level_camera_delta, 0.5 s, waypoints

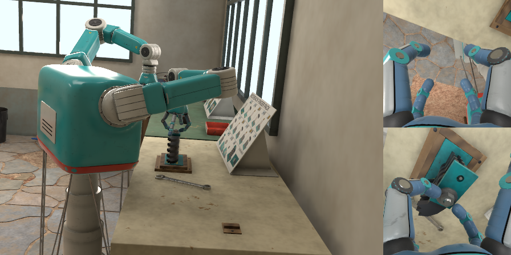R -30 411 1630, 1 100 1, 98 0 -20, 25, tips 0 -20 111, 96 0 109, 0 19 111, -96 0 109. L -166 339 1821, -1 100 -1, 92 1 -38, 64, tips 0 39 123, 38 0 123, 0 -39 123, -39 0 123. Base. Camera 549, 2 23 97, 100 -8 0

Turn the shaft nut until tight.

R500500500499366498501t500500500i500500500m500500500r499500499 L500500500t500500500i500500500m500500500r500500500 B500500500
